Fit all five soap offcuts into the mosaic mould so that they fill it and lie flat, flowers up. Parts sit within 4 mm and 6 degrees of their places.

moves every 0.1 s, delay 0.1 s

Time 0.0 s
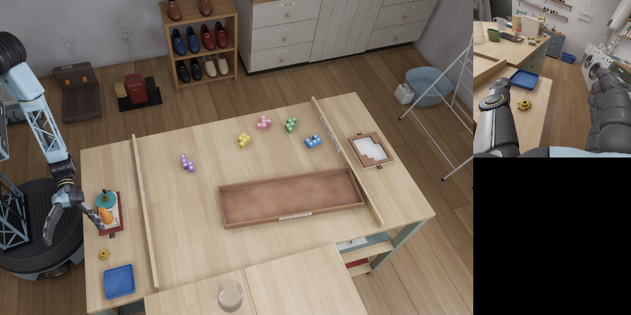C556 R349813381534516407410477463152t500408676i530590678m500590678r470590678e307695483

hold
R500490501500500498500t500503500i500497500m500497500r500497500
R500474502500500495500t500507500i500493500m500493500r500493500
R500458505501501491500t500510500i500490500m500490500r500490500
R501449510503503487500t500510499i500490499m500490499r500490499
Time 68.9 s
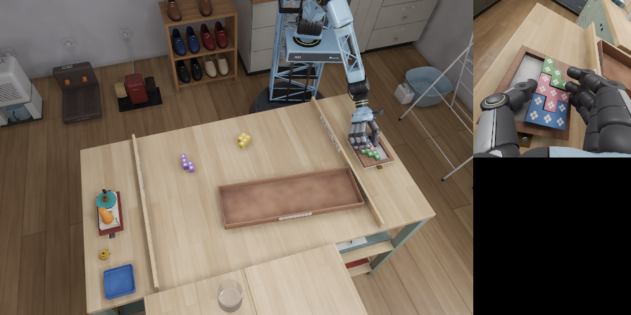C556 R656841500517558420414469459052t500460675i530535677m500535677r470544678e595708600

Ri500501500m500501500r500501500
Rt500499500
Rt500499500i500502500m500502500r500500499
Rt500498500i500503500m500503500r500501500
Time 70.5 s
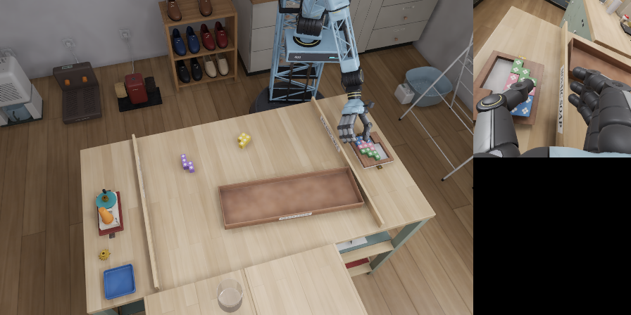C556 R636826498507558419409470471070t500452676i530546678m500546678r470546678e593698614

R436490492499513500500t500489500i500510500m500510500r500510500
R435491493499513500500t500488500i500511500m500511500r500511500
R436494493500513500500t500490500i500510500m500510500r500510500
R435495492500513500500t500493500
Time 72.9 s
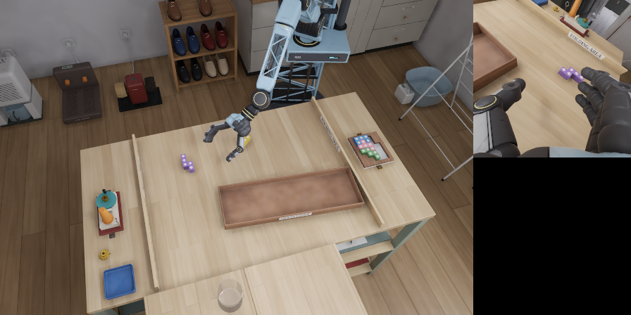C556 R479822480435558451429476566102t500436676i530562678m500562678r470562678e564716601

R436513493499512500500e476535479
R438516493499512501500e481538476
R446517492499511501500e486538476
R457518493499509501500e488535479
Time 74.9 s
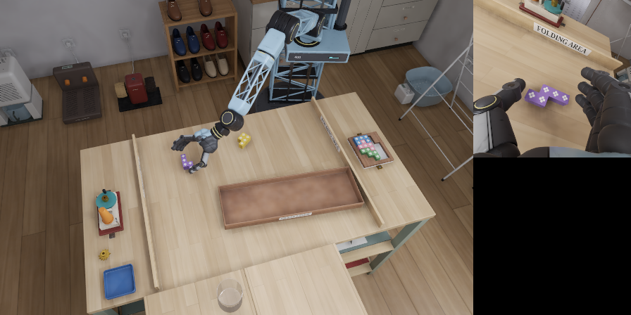C556 R443837477424557468448477582102t500436676i530562678m500562678r470562678e551744583

R501512500t500503500i500499500m500499500r500498500
R501510500t500504500i500501500m500501500r500499500
R500508500t500506500i500499500m500499500r500498500
Rt500501500
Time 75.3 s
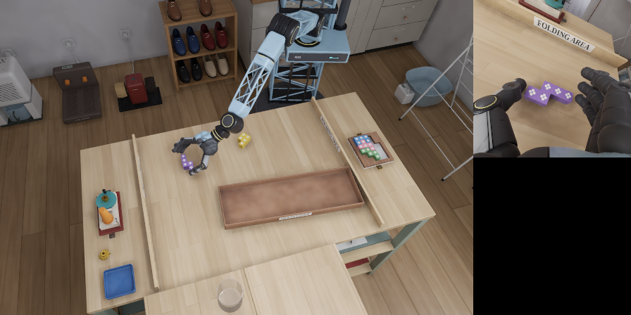C556 R443842477424557468448477582100t500438676i530562678m500562678r470561678e551746582

Rt500498500i500501500m500501500r500499500
Rt500501500i500499500m500499500r500498500
Rt500499500
Rt500503500i500496500m500496500r500495500
Rt500506500i500493500m500493500r500493500
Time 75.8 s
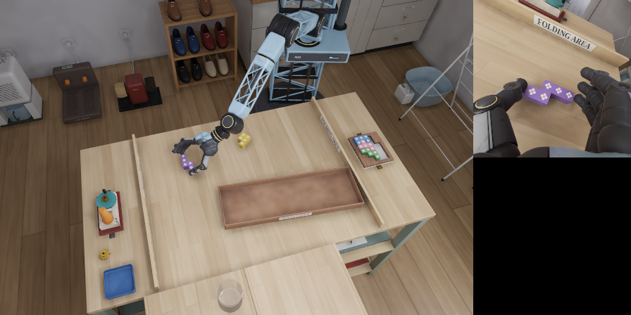C556 R443842477424557468448477582098t500440676i530561678m500561678r470559678e551746582

Rt500509500i500490500m500490500r500490500
Rt500503500i500489499m500489499r500499500
Rt500498500i500502500m500502500r500499500
Rt500502500i500503500m500503500r500496500
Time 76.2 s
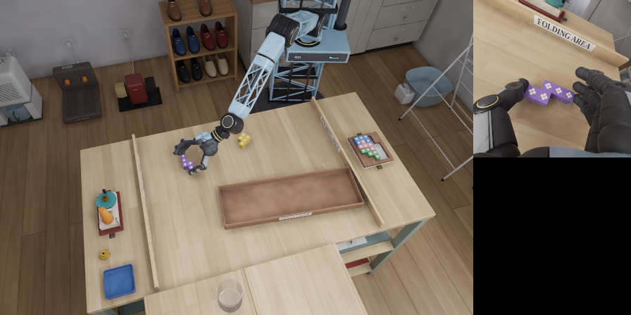C556 R443842477424557468448477582084t500443676i530550678m500550678r470556678e551746582

Rt500506500i500502500m500502500r500494500
hold
Rt500509500i500495500m500495500r500491500
Rt500509500
Ri500496500m500496500r500490500
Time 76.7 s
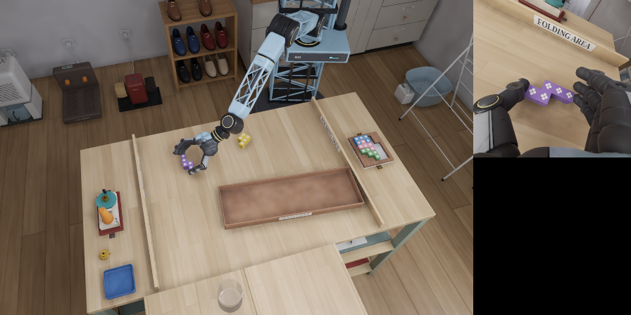C556 R443842477424557468448477582083t500444676i530551678m500551678r470555678e551746582

Rt500509500i500497500m500497500r500488500
R501499500
R503490501i500498500m500498500
R509481502
R528476504
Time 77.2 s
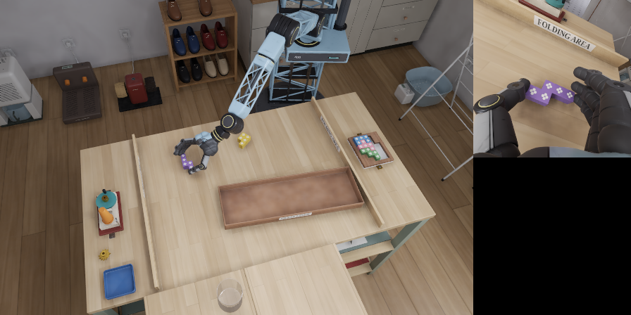C556 R443841477424557468448477582079t500445676i530548678m500548678r470556678e551746582

R548480505e534465508
R562484506e543463507
R566488508e544466508
R566491509e541469510
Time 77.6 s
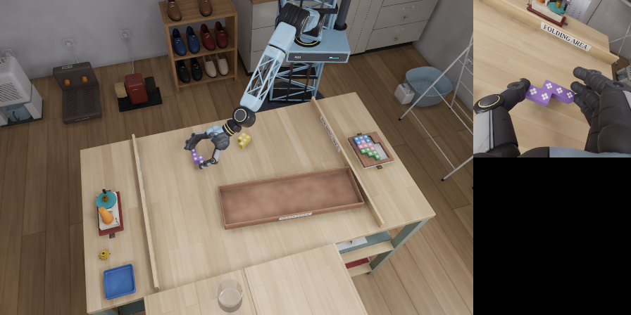C556 R459832478425557467448477582078t500446676i530547678m500547678r470556678e563734585

R567492509
R568493509
R568494509
R568495509
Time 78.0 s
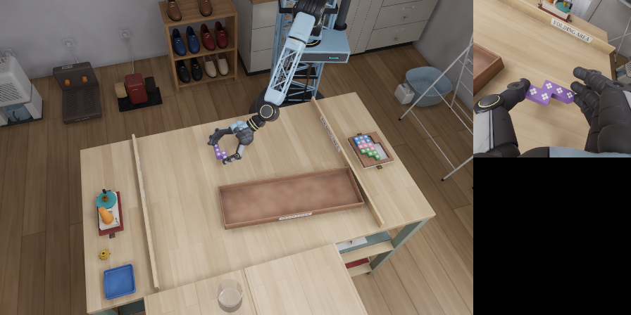C556 R486829482424557468448477582078t500446676i530547678m500547678r470556678e579723588

R568496508
R568497508
R568497508e532484513
R567497509e532486513
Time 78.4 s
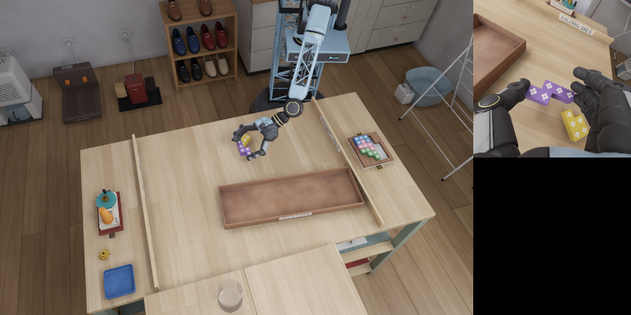C556 R513827485425557468448477582078t500446676i530547678m500547678r470556678e591715593

R568497509
R568498509501500500500
R568498508
R568499508
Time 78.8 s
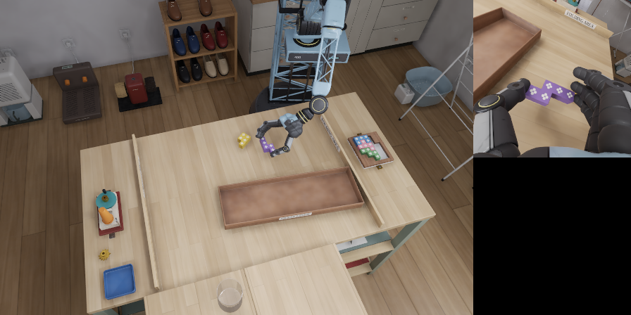C556 R539825489425557468448477582078t500446676i530547678m500547678r470556678e603711597

R568499508
R568499509
R568499509
R567500508
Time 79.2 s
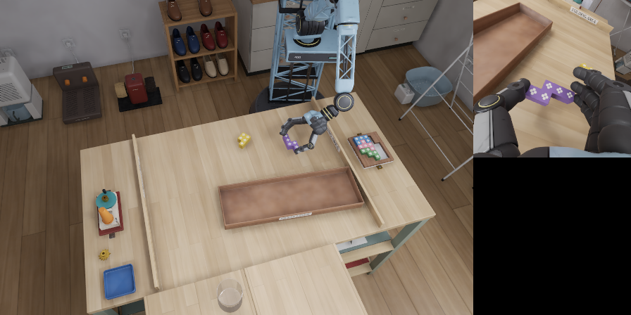C556 R566824492425557468447477582078t500446676i530547678m500547678r470556678e613709600

R568501508
R568501508
R568502508e529503504
R566502508
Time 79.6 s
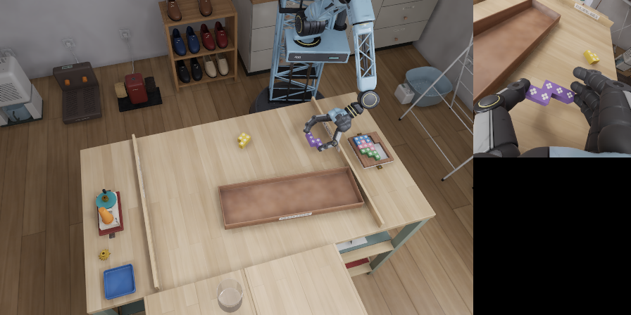C556 R593824496425558468448477582078t500446676i530547678m500547678r470556678e623709602

R567502509
R567503509
R567504508
R567505508
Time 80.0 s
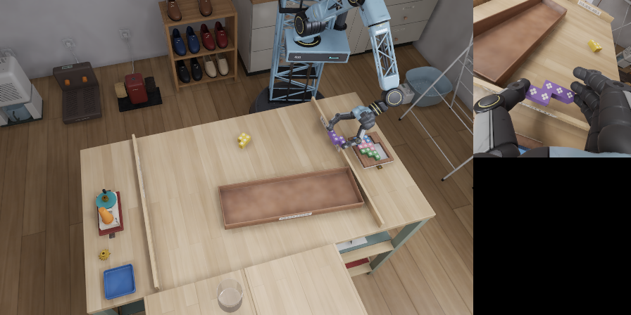C556 R620824499425558468448477582078t500446676i530547678m500547678r470556678e634712602

R566505508e519514493
R565506508e513517488
R563508508e510520484
R554509507e511521485
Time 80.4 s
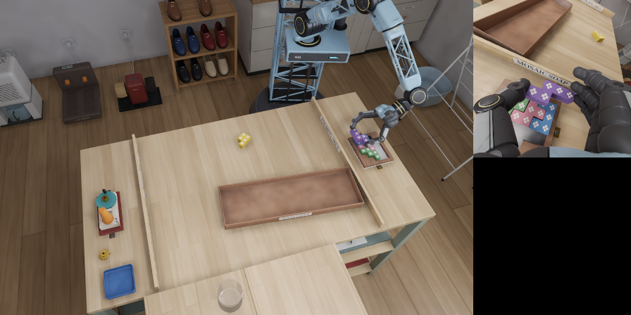C556 R647826502425558468448477582078t500446676i530547678m500547678r470556678e643719598

R544510506500499500500e509519487
R528511503e507514491
R518511502
R508508501
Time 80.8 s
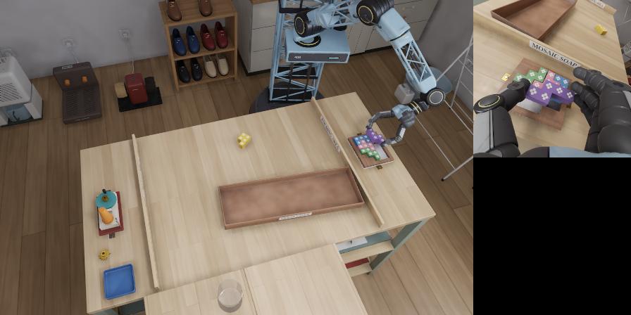C556 R665829505425558468447476582078t500446676i530547678m500547678r470556678e647727593

hold
hold
hold
hold
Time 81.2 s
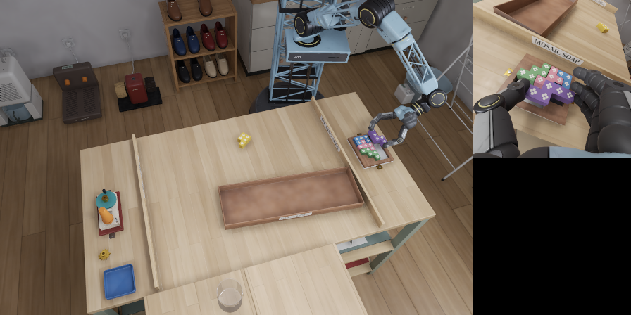C556 R667831505425558468447476582078t500446676i530547678m500547678r470556678e648729592

R500501500
R501503499500501500500
R502505498
R502506498
R501505499
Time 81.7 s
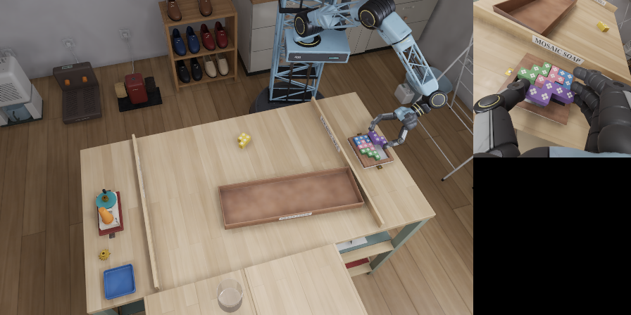C556 R668832504425558469448476582078t500446676i530547678m500547678r470556678e649730591

R500505500
R499507500
R499507500
R498507500
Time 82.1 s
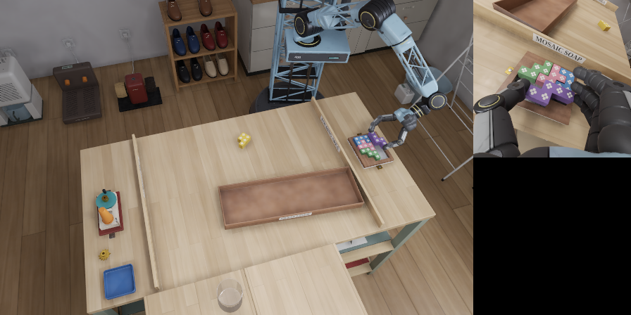C556 R668834504425558468448476582078t500446676i530547678m500547678r470556678e649731591

R498507499
R497507499
R498506499
R499506500
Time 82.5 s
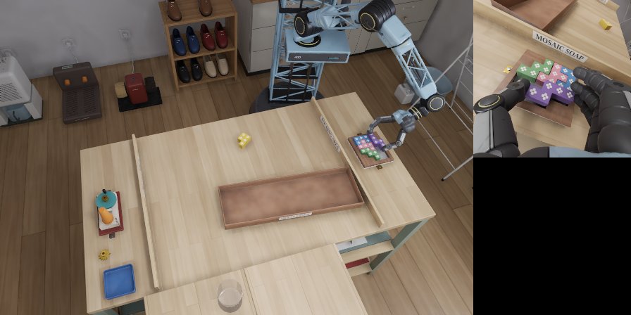C556 R667837504425558469448476582078t500446676i530547678m500547678r470556678e649732590

R499506501
R500507501
R500507502e498502497
R501507502500501500500e496504495
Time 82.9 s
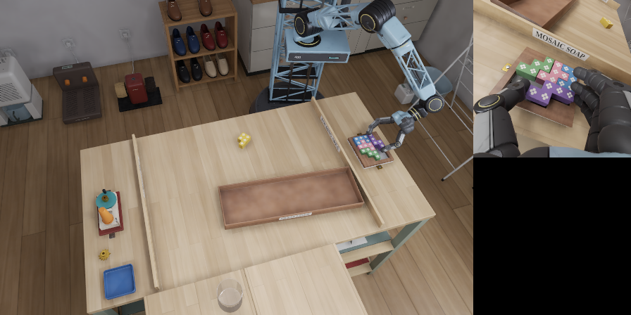C556 R667839504425558468448476582078t500446676i530547678m500547678r470556678e650733589

R500506501
R501506500
hold
hold
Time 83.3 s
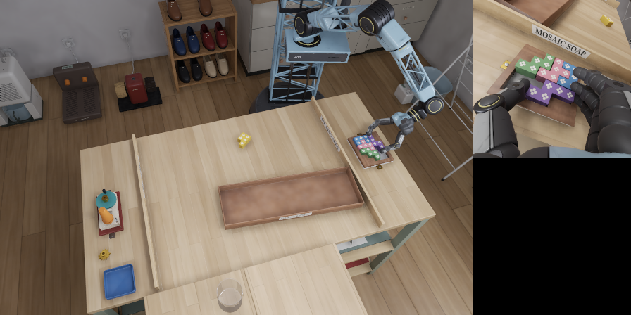C556 R668841504424558469449476582078t500446676i530547678m500547678r470556678e649735587

R500501500
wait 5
R499501501t500504500r500492500
Rt500501500r500499500
Rt500499500i500501500m500501500r500501500
hold
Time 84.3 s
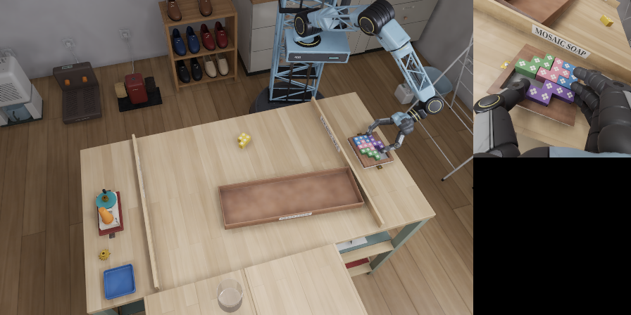C556 R667841505424558469448476582078t500445676i530547678m500547678r470557678e649735587

Rt500499500i500502500m500502500r500501500
Rt500498500i500502500m500502500
Rt500495500i500505500m500505500r500504500
Rt500493500i500510500m500510500r500506500
Rt500495500i500510500m500510500r500505500
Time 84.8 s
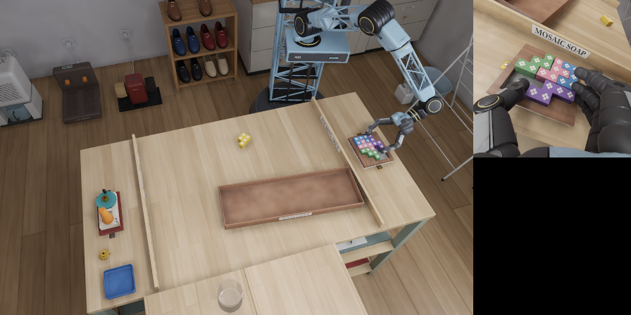C556 R667841505424558469448476582083t500443676i530550678m500550678r470560678e649735587

Rt500498500r500502500
Rr500499500
Ri500501500m500501500r500498500
R500496500r500497500
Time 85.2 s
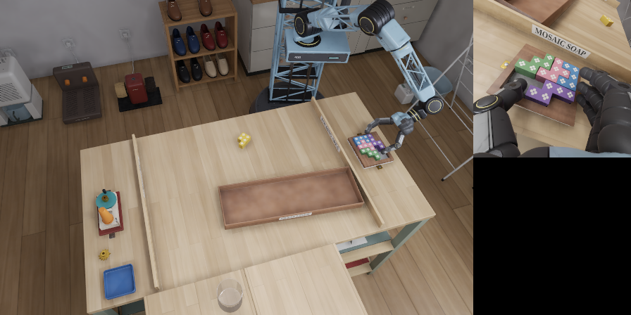C556 R667841505424558469449476582096t500439676i530559678m500559678r470563678e649735587

R499485500r500497500
R492477500499497502500r500497500
R479477502498491505500
R463482503497485508500
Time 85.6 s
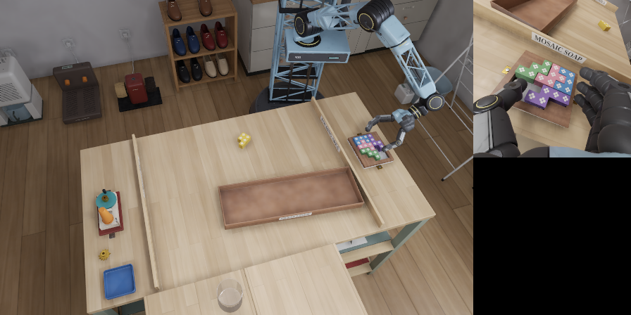C556 R666834505424556467447476581096t500439676i530559678m500559678r470560678e648732589

R450485504495481511500
R442488504493478511500t500502500i500497500m500497500r500498500
R439491505492476510500t500505500i500494500m500494500r500494500
R439493505493476509500t500509500i500491500m500491500r500491500
